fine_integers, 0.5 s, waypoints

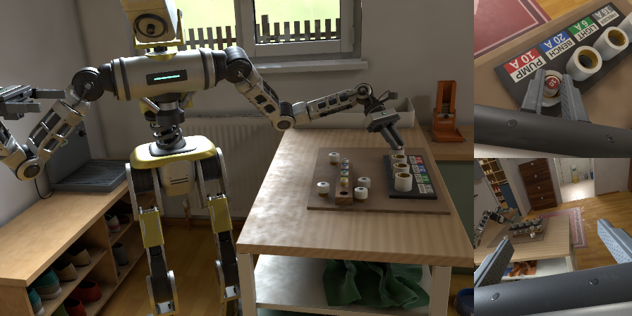R 314 -299 388, 37 93 -7, 93 -37 -1, 110. L 223 697 78, 72 17 -67, 24 -97 0, 21. Base. Camera 1417 -118 599, -91 21 -36, 26 96 -9
31411,-29861,38834,-15435,-10420,-14306,11000,22278,69698,7845,-27672,-3370,-12311,2104,0,0,0

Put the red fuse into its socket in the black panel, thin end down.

31366,-29935,38792,-15441,-10418,-14302,11000,22312,69684,7815,-27689,-3369,-12286,3403,-3,-2,1
